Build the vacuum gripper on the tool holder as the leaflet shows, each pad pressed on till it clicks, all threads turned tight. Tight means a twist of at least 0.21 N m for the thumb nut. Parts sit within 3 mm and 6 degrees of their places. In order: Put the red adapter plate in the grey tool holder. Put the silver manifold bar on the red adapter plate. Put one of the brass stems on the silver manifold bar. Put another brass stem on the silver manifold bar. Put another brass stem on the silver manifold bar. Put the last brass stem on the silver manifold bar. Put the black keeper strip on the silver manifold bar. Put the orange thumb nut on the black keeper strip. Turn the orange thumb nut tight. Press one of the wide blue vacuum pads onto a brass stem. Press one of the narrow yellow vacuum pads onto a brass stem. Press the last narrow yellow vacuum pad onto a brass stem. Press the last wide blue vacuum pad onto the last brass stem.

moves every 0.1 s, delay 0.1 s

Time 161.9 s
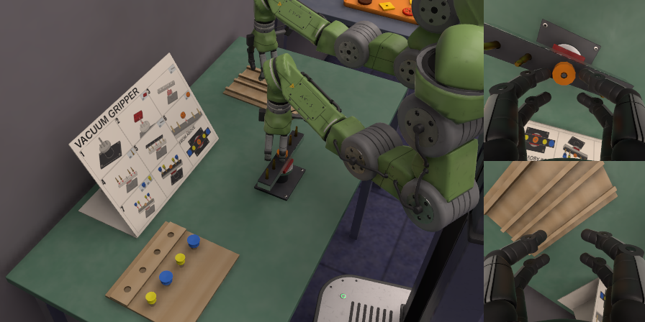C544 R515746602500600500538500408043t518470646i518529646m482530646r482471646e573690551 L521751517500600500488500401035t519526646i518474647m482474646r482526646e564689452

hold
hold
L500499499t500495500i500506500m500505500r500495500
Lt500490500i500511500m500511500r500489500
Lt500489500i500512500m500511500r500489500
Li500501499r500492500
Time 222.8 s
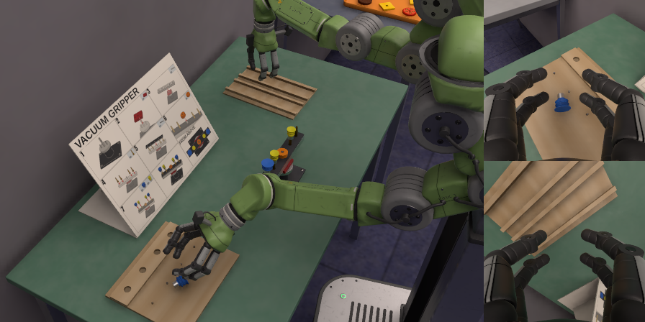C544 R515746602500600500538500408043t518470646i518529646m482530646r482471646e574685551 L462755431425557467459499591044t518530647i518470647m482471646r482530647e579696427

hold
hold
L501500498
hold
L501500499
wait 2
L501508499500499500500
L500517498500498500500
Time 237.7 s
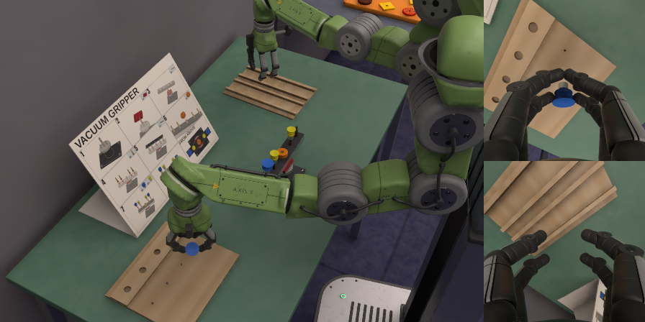C544 R515746602500600500538500408043t518470646i518529646m482530646r482471646e574685551 L470755446500599512600500500000t518506646i518492646m482479646r482520646e547695430

L507500513494538502500
L507500513494538503500
L507501512495538504500
L507503512496538504500
L507503512496538504500
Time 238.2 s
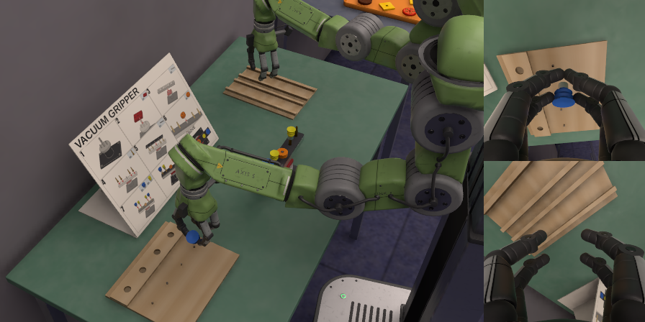C544 R515747602500600500538500408043t518470646i518529646m482530646r482471646e574685551 L473755453500600500574500433000t518506646i518492646m482479646r482520646e548697434

L507504511497538504500
L506504511498538505500
L507504510498539505500
L507504511499539506500
L507504511500538506500
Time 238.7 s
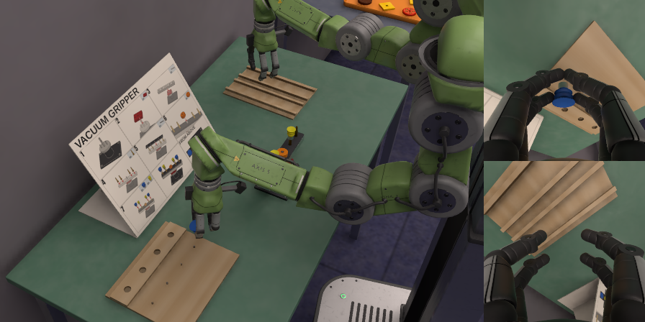C544 R515746602500600500538500408043t518470646i518529646m482530646r482471646e574685551 L476757460490599498511499401000t518506646i518492646m482479646r482520646e555703435

L507504510501538506500
L507504510502539505500
L507504510502539505500
L506504510503538505500
L505504510504538504500
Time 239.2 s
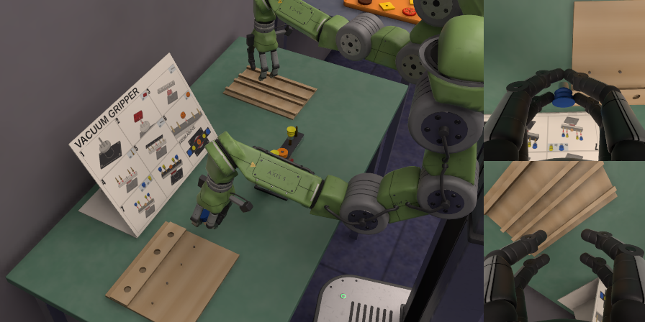C544 R515746602500600500538500408043t518470646i518529646m482530646r482471646e574685551 L480760466482598510442498419000t518506646i518492646m482479646r482520646e563708433

L505504510505539504500
L506504509505539504500
L506505509505538503500
L505506509505536502500
L504508509504533501500
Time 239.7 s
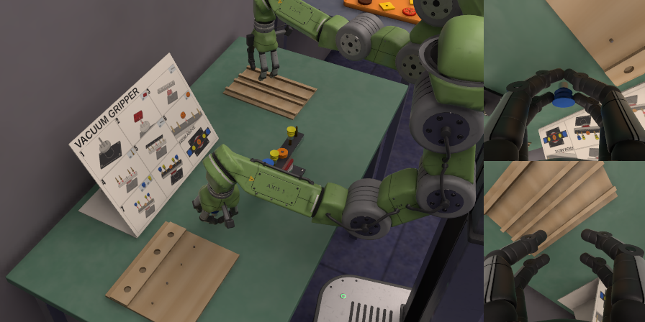C544 R515746602500600500538500408043t518470646i518529646m482530646r482471646e574685551 L483763473491595529403497478000t518506646i518492646m482479646r482520646e562710432

L503511506503525500500
L502513504502516500500
L502512502500508500500
L502511500
L501508499
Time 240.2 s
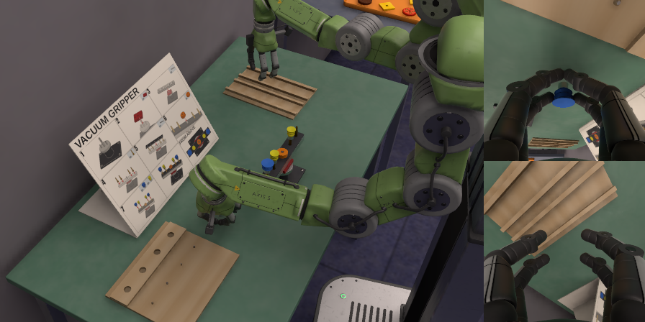C544 R515747602500600500538500408043t518470646i518529646m482530646r482471646e574685551 L484769476504594535402497518000t518506646i518492646m482479646r482520646e556710433

L501507499
L501505499
L501504499
hold
hold
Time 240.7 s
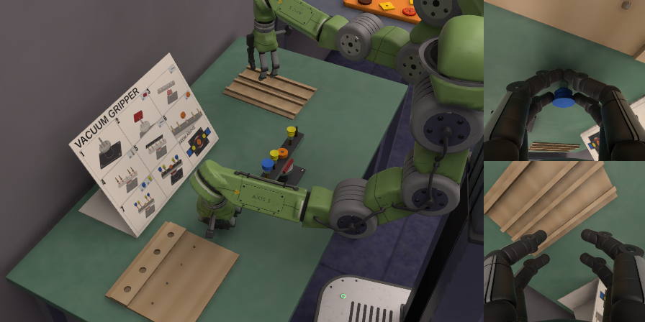C544 R515746602500600500538500408043t518470646i518529646m482530646r482471646e574685551 L484773476504594534402497518000t518506646i518492646m482479646r482520646e556711433

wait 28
Lt500499499m500504499r500496499
Lt500507501i500495500m500500499r500501500
Lt500519501i500482501m500493500r500508500
Lt500524500i500476500m500490500r500511500
Li500481500
Lt500509500
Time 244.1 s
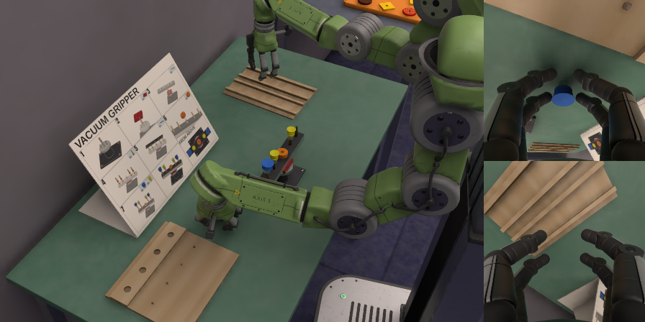C544 R515746602500600500538500408043t518470646i518529646m482530646r482471646e574685551 L484773476503594534402497518029t518523647i518478647m482473646r482527646e556711433

hold
hold
L500497498
L500488496496501501500
Re499499501 L501479495492502501500e497500504
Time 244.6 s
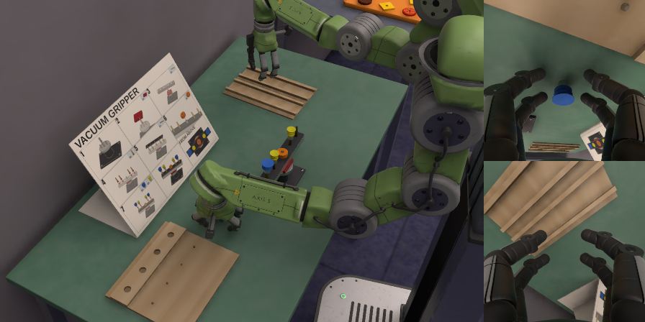C544 R515746602500600500538500408043t518470646i518529646m482530646r482471646e574685551 L484772476503594534402497518048t518532647i518468646m482469646r482532646e556711433

L502475498489505501500
L502476504488509502500
L503482510488512502500
L504488513488513502500
L504490513490512502500
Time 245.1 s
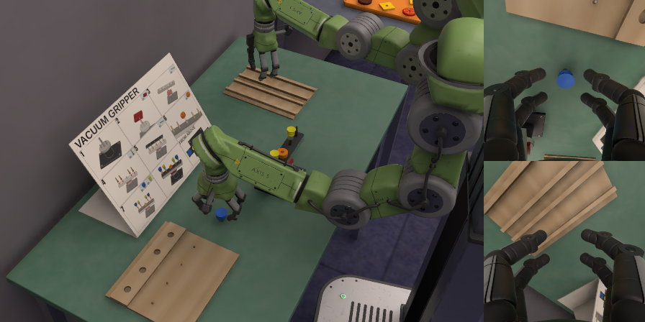C544 R515746602500600500538500408043t518470646i518529646m482530646r482471646e574684551 L485761477503599513406498533048t518532647i518468646m482468646r482532646e554709437

L504491511492510502500
L503493508494508502500
L502495505496505501500
L502498501498503501500
hold
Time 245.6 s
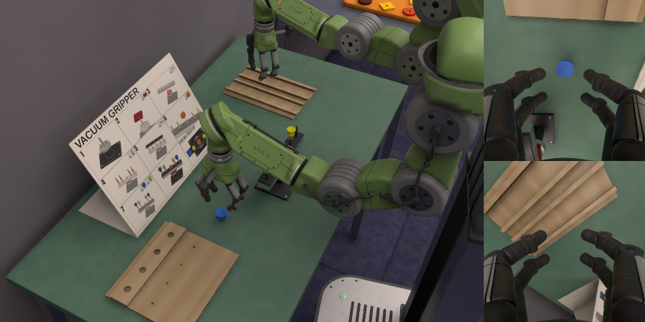C544 R515746602500600500538500408043t518470646i518529646m482530646r482471646e574684551 L486758482500600500412500547048t518532647i518468646m482468646r482532646e552706443

L501500499500500500500
hold
Re498494501 L501502500t500497500i500503500m500503500r500497500e499494500
L502509503t500496499i500505499m500505499r500495499e500496501
Re499497501 L504516505500499500500t500499500i500500501m500500501r500500501e501503502
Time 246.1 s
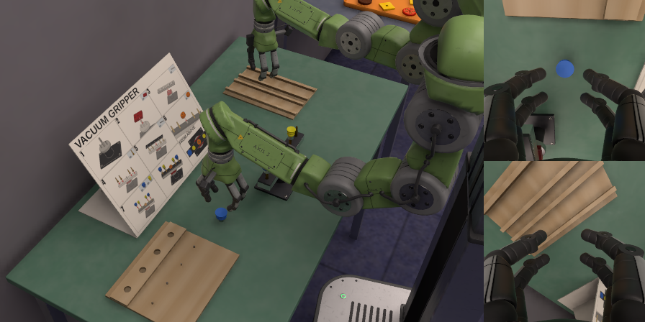C544 R515746602500600500538500407043t518470646i518529646m482530646r482471646e574684551 L486758482500600500412500548047t518531647i518469646m482469646r482531646e553705443

L505523504t500499500i500500501m500500501r500500501
L503524503
L502521501i500501500m500501500r500499500
L501515500
L501507499
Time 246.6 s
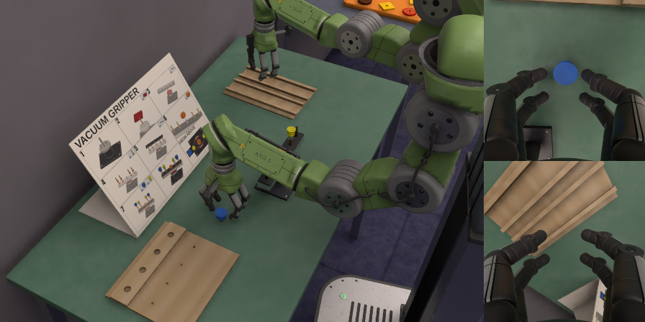C544 R515747602500600500538500408043t518470646i518529646m482530646r482471646e574683551 L488770484501600500412501547042t518529647i518470647m482471647r482530647e553708444

hold
hold
hold
L500500499t500496500i500505500m500505500r500495500
Lt500495500i500506500m500506500r500494500
L500500499t500495500i500506500m500506500r500494500
